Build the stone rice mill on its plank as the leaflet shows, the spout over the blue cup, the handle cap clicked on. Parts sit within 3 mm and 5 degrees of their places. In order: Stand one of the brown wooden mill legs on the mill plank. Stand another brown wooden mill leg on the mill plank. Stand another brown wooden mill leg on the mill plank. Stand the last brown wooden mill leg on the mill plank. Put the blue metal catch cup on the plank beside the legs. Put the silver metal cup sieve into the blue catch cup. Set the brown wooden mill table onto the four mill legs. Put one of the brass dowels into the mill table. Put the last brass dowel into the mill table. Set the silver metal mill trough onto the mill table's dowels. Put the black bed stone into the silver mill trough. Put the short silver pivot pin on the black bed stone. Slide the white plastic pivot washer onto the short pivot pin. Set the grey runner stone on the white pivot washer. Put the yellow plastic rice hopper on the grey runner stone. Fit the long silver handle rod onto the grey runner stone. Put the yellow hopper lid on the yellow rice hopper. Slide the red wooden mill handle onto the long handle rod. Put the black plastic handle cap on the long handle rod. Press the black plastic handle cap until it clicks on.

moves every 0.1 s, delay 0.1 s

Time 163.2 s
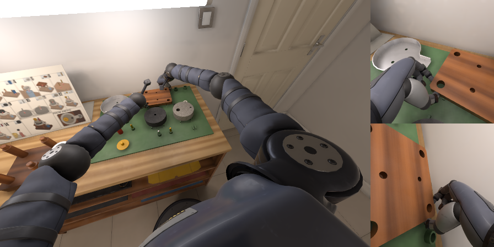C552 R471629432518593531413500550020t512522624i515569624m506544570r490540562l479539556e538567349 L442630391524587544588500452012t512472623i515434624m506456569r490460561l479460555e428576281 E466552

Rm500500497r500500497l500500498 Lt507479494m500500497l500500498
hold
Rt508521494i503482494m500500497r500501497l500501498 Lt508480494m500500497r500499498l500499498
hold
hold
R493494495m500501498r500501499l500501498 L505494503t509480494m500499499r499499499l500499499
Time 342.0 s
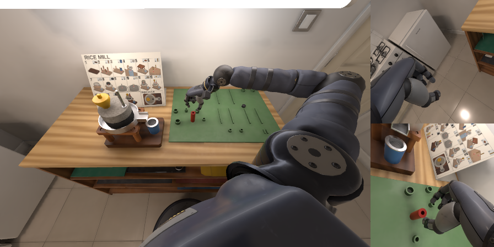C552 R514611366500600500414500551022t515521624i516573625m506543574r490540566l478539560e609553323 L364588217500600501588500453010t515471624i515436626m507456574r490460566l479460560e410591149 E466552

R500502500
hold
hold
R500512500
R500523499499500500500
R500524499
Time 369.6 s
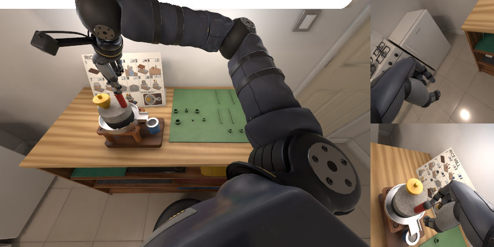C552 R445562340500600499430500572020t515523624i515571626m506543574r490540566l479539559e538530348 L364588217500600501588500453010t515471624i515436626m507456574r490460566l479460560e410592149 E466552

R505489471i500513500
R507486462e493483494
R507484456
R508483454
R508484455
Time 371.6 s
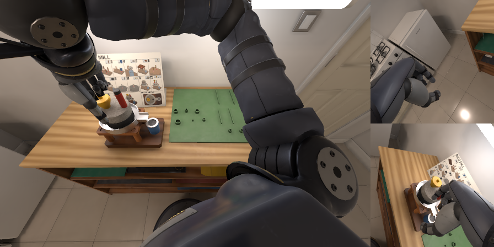C552 R451552304500600500430500572039t515509624i515584626m506543574r490540566l479539559e527517341 L364588217500600501588500453010t515471624i515436626m507456574r490460566l479460560e410592149 E466552

hold
hold
hold
hold
hold
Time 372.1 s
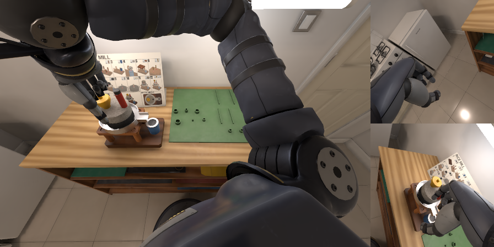C552 R451552304500600500430500572039t515509624i515584626m506543574r490540566l479539559e527517341 L364588217500600501588500453010t515471624i515436626m507456574r490460566l479460560e410592149 E466552

done
